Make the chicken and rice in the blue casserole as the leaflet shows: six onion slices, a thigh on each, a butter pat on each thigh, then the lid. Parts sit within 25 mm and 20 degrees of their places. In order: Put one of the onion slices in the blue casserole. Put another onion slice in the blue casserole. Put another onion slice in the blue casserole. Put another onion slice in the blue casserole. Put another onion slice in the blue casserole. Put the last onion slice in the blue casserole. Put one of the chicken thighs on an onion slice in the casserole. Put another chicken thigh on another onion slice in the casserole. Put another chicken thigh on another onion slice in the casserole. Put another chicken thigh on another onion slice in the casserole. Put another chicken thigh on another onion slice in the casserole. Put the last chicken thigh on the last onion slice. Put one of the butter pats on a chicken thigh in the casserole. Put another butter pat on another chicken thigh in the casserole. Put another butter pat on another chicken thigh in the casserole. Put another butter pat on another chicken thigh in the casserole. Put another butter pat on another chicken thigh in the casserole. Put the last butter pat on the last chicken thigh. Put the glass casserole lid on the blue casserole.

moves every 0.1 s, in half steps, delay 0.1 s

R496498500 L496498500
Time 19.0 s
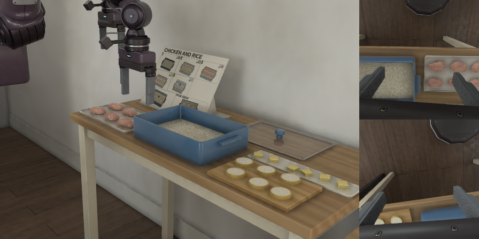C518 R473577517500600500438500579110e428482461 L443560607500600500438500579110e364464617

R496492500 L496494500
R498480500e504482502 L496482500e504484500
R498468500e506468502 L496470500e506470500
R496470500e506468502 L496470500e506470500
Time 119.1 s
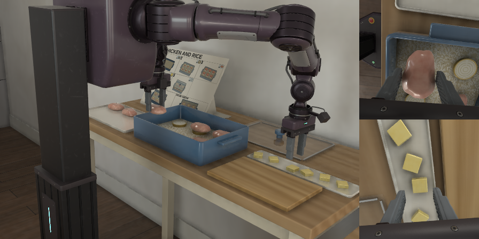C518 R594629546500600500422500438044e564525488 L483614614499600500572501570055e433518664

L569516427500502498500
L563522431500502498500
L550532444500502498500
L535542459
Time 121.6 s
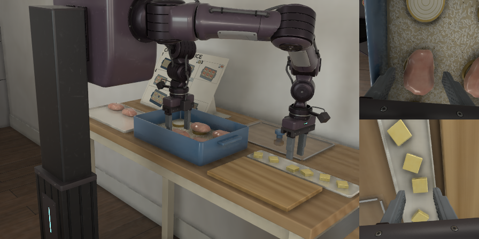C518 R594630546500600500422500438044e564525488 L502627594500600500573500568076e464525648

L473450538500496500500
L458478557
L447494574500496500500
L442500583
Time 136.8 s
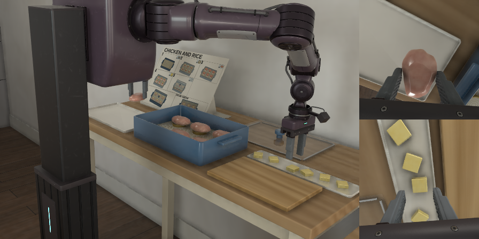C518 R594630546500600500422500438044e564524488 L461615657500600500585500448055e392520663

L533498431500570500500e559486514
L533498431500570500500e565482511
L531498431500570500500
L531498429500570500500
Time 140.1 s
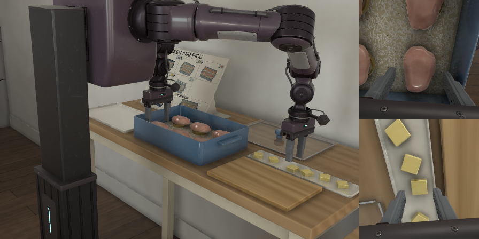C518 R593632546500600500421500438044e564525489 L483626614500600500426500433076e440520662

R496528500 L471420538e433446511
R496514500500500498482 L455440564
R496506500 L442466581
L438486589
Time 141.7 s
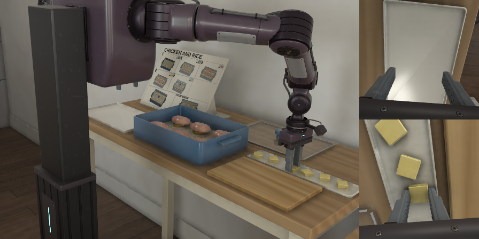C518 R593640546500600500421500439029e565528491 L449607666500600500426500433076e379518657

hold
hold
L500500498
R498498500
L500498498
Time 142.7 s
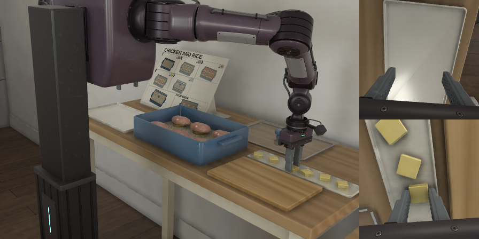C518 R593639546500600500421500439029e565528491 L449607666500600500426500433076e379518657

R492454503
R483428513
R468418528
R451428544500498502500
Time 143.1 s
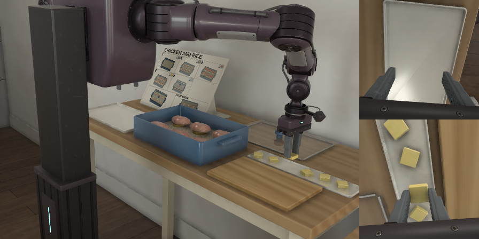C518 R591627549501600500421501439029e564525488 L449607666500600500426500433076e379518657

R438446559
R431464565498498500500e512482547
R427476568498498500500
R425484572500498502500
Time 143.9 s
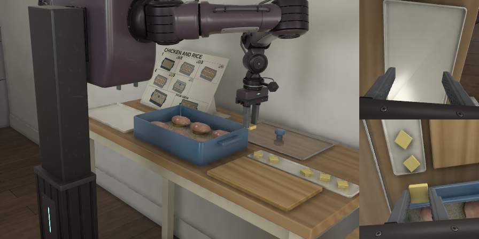C518 R560615578500600499423500436029e567520508 L449607666500600500426500433076e379518657

R425498572502498500500
R425498570500498500500
R425498570
R425500568502498502500e467490593
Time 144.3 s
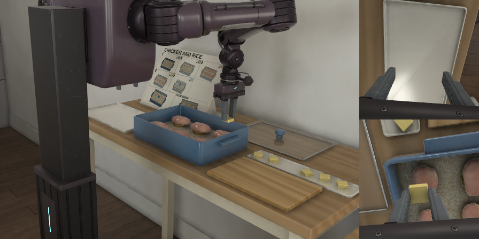C518 R544615595500600499424500435029e564518527 L449607666500600500426500433076e379519657

R427498568502496502500e462484587
R429498568e456502586
R427502568e450510584
R425502570502498500500
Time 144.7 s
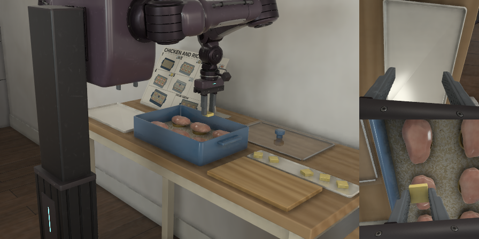C518 R527615611500600499425499434029e557517546 L449607666500600500426500433076e379518657

R427504568
R433508563500498500500
R440514557
R449518546502498500500
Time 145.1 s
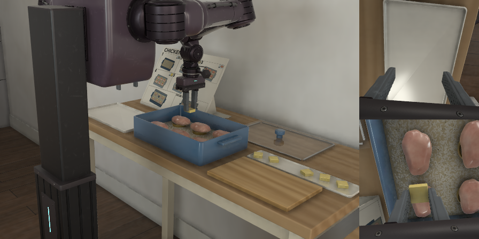C518 R511617626500600499426499433029e544520563 L449607666500600500426500433076e379518657

R462524531
R479528518
R492526505
R498516498
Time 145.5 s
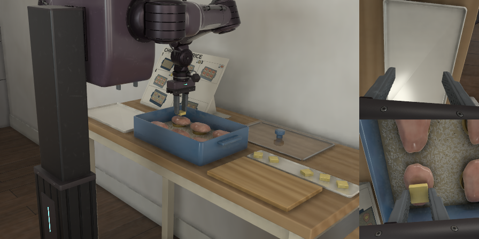C518 R504622633500600500426500433029e534525571 L449607666500600500426500433076e379518657

R500508498500500500515
R500504498
R500502496
hold
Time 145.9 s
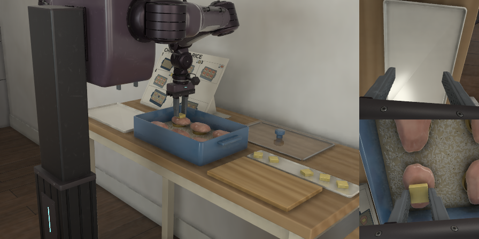C518 R504625633500600500426500433036e533527572 L449607666500600500426500433076e379518657

hold
hold
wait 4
R502498494
hold
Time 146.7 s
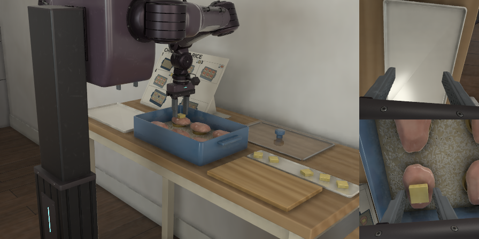C518 R504625633500600500426500433044e533527571 L449607666500600500426500433076e379518657

hold
hold
R500484498
R502468494
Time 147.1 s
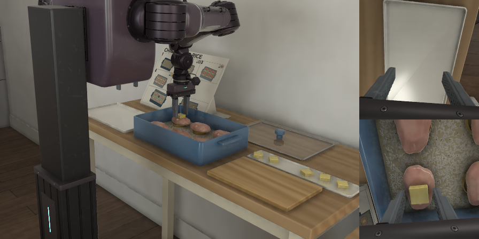C518 R505625633500600500426500433044e534527571 L449607666500600500426500433076e379518657

R517456481502496500500
R533452465500490500500e534462473
R554460448500486500500e551464456
R567474435500484500500e558472443
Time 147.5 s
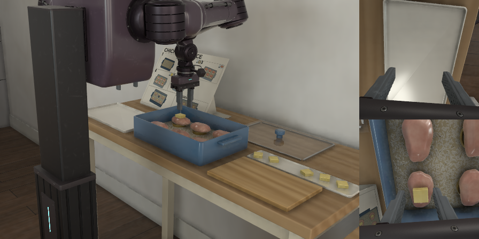C518 R510616628500600500430500429044e539521567 L449607666500600500426500433076e379518657

R575484428500484500500e557476436
R575490426500484500500
R573494428500484500500
R573496428498484500500
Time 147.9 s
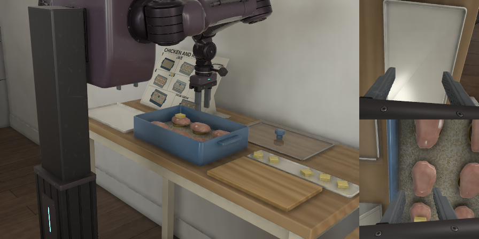C518 R526612613500600501439501421044e553515552 L449607666500600500426500433076e379519657

R575500428498482500500
R575500428500482500500e531486427
R575500428500484500500e525486428
R575502428500484500500e521494428
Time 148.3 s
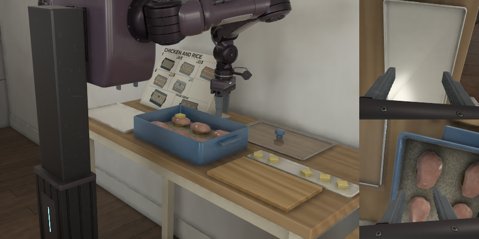C518 R543612597500600500450500413044e561512535 L449607666500600500426500433076e379518657

R573508428500484500500e515498433
R573514430500484500500
R571524432500484500500
R567536437500484500500
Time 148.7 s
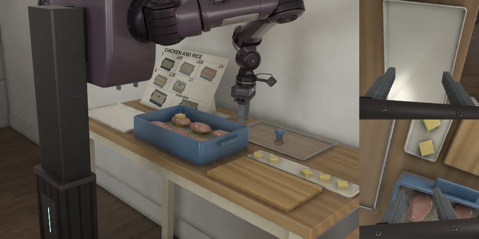C518 R558614584500600500460500408044e565511518 L449607666500600500426500433076e379518657

R552550448500484500500
R537558463500486498500e505534484
R520548478500490498500e504534496
R505530492
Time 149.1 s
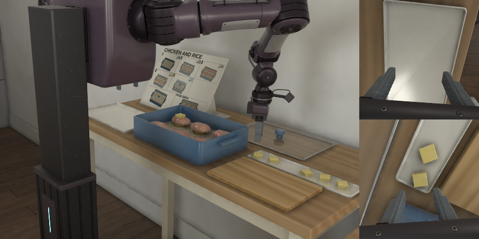C518 R570627572500600500473500404044e567517509 L449607666500600500426500433076e379518657

R500514498
hold
R498498498500498500500
hold
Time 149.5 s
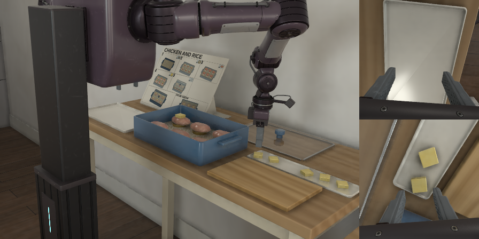C518 R571630572500600500474500404044e567519509 L449607666500600500426500433076e379518657

hold
hold
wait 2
R498498500
hold
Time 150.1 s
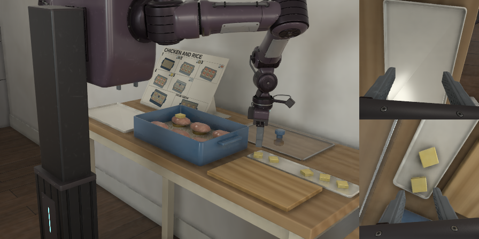C518 R571629572500600500474500403044e567519509 L449607666500600500426500433076e379518657

hold
hold
R498514498
R498528496
R500536496500498500500
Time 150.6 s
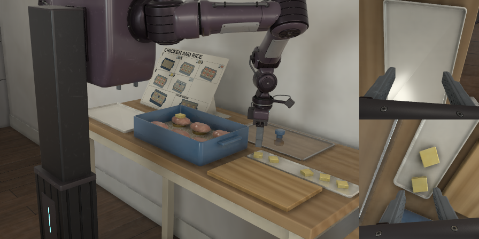C518 R570631572500600500474500403044e567520510 L449607666500600500426500433076e379518657

R500538498
R500530496
R500516496500498500482
R498506498
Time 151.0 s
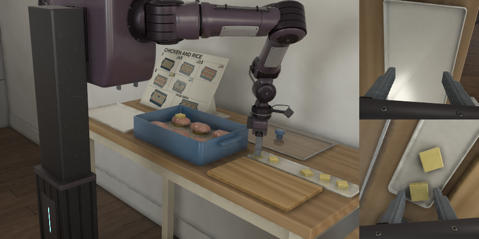C518 R571639572500600500475500403044e567524512 L449607666500600500426500433076e379518657

R498504498
hold
hold
R500498498
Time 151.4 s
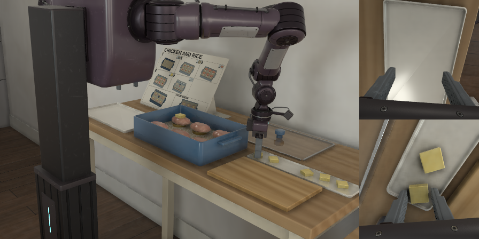C518 R570640572500600500476500403030e567525513 L449607666500600500426500433076e379518657

hold
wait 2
R498482498
R498462498500502498500
R496434500502508498500
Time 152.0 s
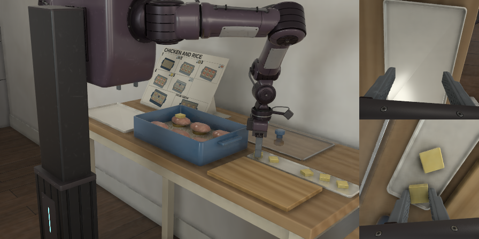C518 R570638572500600500476500403029e567524512 L449607666500600500426500433076e379518657

R488412503500512500500
R473410510500514502500
R457424517500514500500
R436454529498514500500
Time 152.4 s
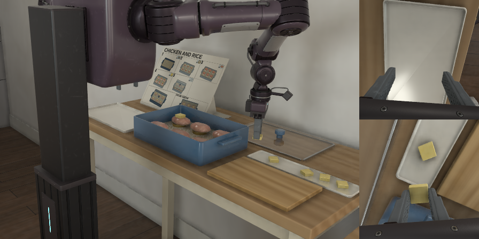C518 R568621574500600501468501405029e567517507 L449607666500600500426500433076e379518657

R417482538498514500500
R407496543500514500500
R403500543500516502500e493504569
R403500543500516502500
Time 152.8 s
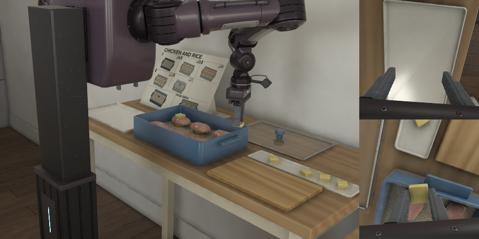C518 R551615582501600500458500409029e566516516 L449607666500600500426500433076e379518657

R405498543500514500500
R405498543500514500500
R403500543502516502500
R405500543502516502500e462506583
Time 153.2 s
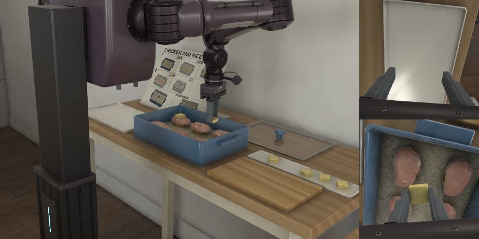C518 R529615592500600500448500415029e563518533 L449607666500600500426500433076e379518657

R405500543500516500500e454488588 Le506496504
R405500543500516500500e448492586
R405502543500516500500e440494583
R409508539500514500500e434496577
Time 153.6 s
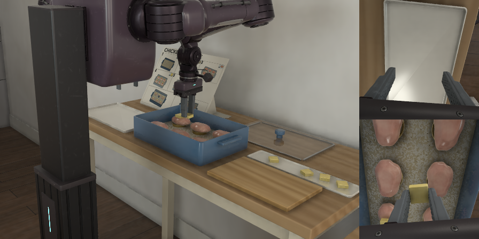C518 R508615603500600500437500422029e553518552 L449607666500600500426500433076e379517657

R415510539502514500500e437504565
R428514533502512502500
R442520524500510502500
R461528515500508500500
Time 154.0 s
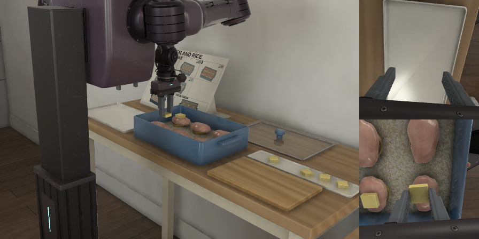C518 R489618612500600500429500429029e539519567 L449607666500600500426500433076e379518657

R481532507502504500500
R494524500
R498512496500500500515
R500506496
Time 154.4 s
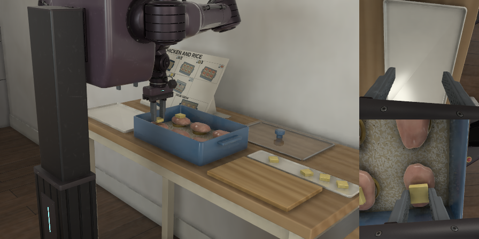C518 R483624615500600500427500432029e534524571 L449607666500600500426500433076e379518657

R500502498
R500500498
hold
hold
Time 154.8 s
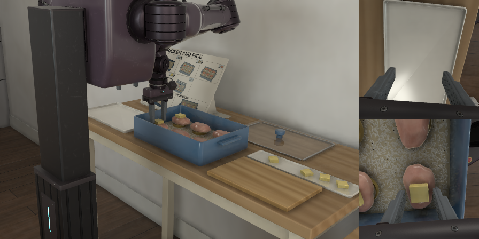C518 R483626615500600500427500432044e534525571 L449607666500600500426500433076e379518657

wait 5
R502498496
hold
hold
hold
R500484496 Le506488504
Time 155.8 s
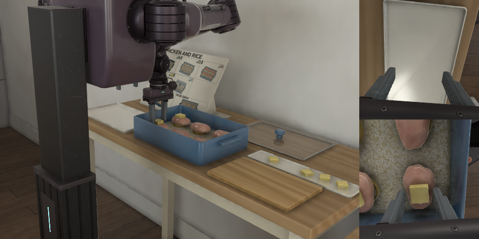C518 R483625614500600500427500432044e534525571 L449607666500600500426500433076e379518657

R502470496502500500500
R519468487502496500500
R542472473500492500500
R569476463500488500500
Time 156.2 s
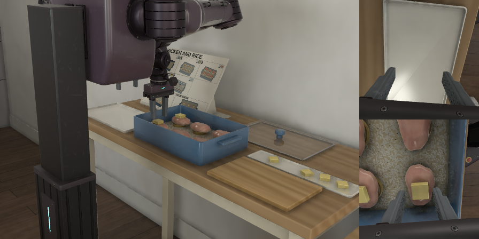C518 R485621613500600500427500431044e536521569 L449607666500600500426500433076e379517657

R589484453500482500500
R594490447500480500500
R594494447500480500500e553472430
R594496449500480500500
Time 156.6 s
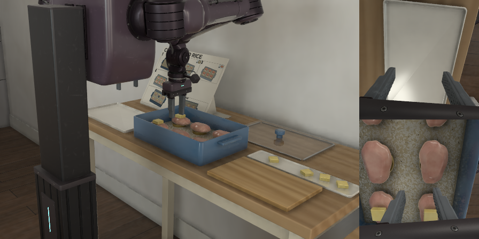C518 R503617604500600501436501423044e550516556 L449607666500600500426500433076e379517657

R594496449500480500500
R594498447498480500500
R596500447498480500500
R596500449500482500500e524482424
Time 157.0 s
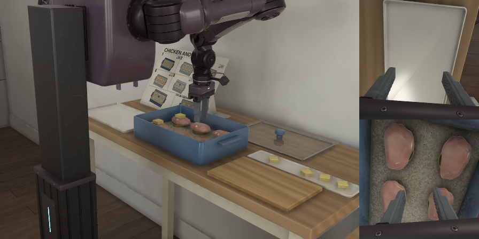C518 R525616593500600500449500414044e560511538 L449607666500600500426500433076e379518657

R594500449500482500500
R594498449500480498500
R596500449500480498500e513504429
R596502449500480500500e511514429
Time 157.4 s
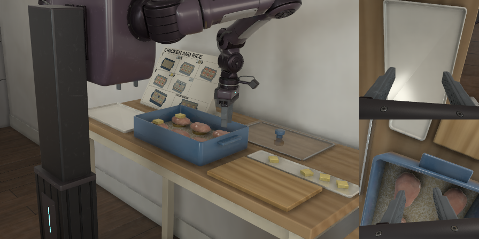C518 R546617582500600500463500407044e564508521 L449607666500600500426500433076e379517657

R594508447500480500500e507524437
R594514447500480498500e504524448
R590522449500480498500e503530456
R579536456500482500500e502534476
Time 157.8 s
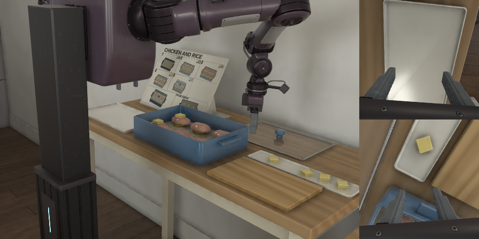C518 R568618571500600500478500403044e566512506 L449607666500600500426500433076e379517657

R564546465500484500500e502528494
R537542481500488498500
R513530491500492498500
R502514498
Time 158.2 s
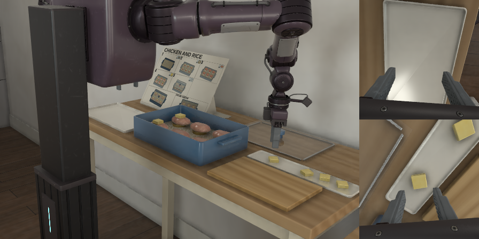C518 R582628563499600500489500401044e566518502 L449607666500600500426500433076e379518657

hold
hold
hold
hold
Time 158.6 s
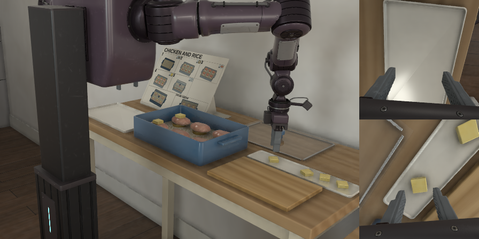C518 R582630563500600500491500400044e567519503 L449607666500600500426500433076e379518657

hold
hold
R498498500
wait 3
R498512496500496500500e502514502
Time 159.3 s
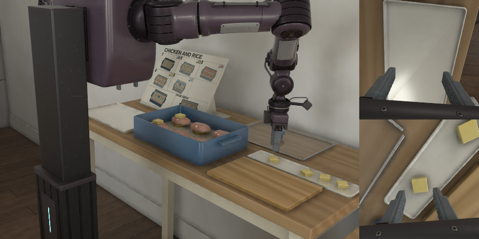C518 R582630564500600500491500400044e567519503 L449607666500600500426500433076e379518657

R498526494500492500500e502526504
R498538494500492500500e501528510
R498540498502492500500e503522514 Le506498504
R498530498
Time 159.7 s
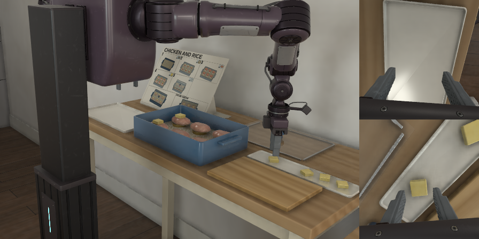C518 R582635563500600500495500400044e567523503 L449607666500600500426500433076e379518657

R498514498500500500482
R498508496
hold
R498500498
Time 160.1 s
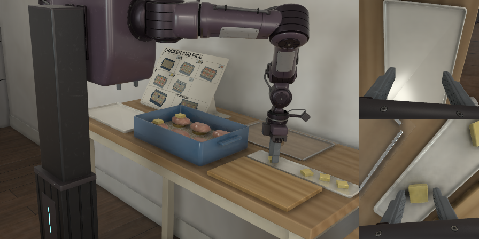C518 R582640563500600500497500400044e567526505 L449607666500600500426500433076e379517657

hold
hold
hold
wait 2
R500484498
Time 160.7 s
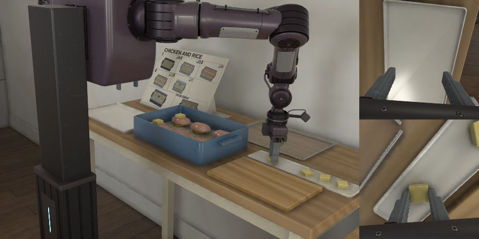C518 R582640563500600500497500400029e567526505 L449607666500600500426500433076e379517657

R498462500500498500500
R488434507502490500500
R477416516500480500500
R460418531500476500500
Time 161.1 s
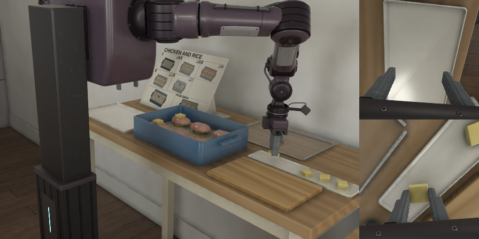C518 R581632564500600501500501400029e567522502 L449607666500600500426500433076e379517657

R441430545500474500500
R430448555498474500500e500472552
R424466562498474500500
R421480566500474500500
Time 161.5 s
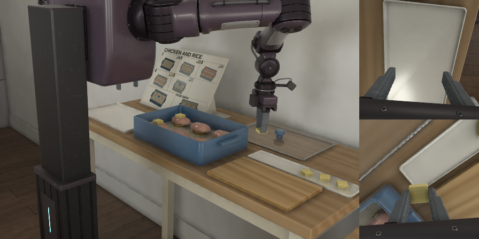C518 R569616573500600500520500402029e566515506 L449607666500600500426500433076e379517657

R419488566500476500500
R419494564500476500500
R419498564502474500500e482496584
R419502564502474502500
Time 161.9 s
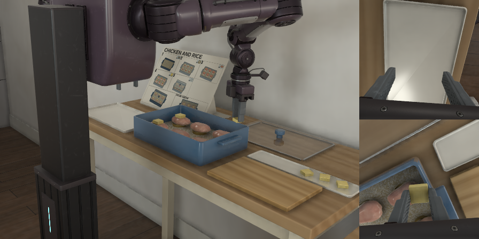C518 R551613589501600500538499408029e565514523 L449607666500600500426500433076e379517657

R419504564500476502500
R422510562500476500500
R428514560502476500500
R439522549502480500500
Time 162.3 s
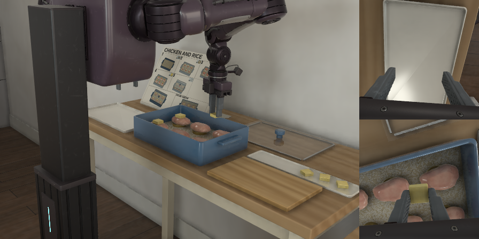C518 R533615604500600500556500417029e559515541 L449607666500600500426500433076e379518657

R453528536502484500500
R471534520500488500500
R487534509500492500500
R496524500
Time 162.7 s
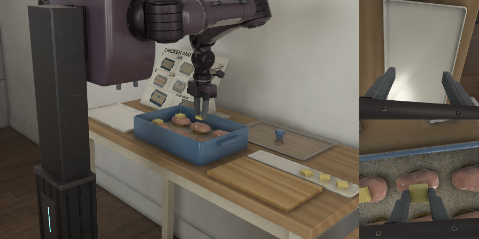C518 R523621613500600500566500425029e552519553 L449607666500600500426500433076e379517657

R500514498502498500515
R500508496
hold
hold
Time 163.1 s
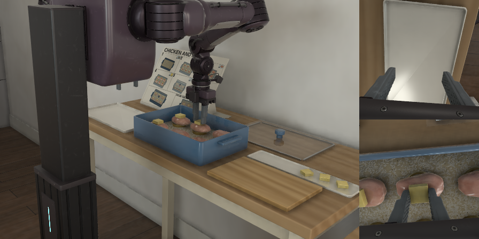C518 R522625613500600500568500427029e552522554 L449607666500600500426500433076e379517657

hold
hold
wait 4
R502500496
hold
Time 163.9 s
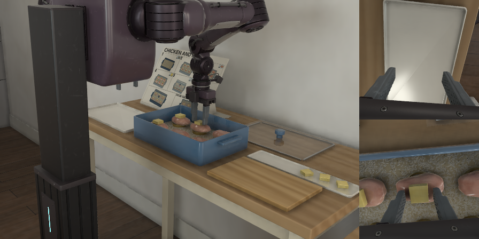C518 R522625613500600500568500427044e552521554 L449607666500600500426500433076e379518657

hold
hold
R500484496e494488504
R502468494
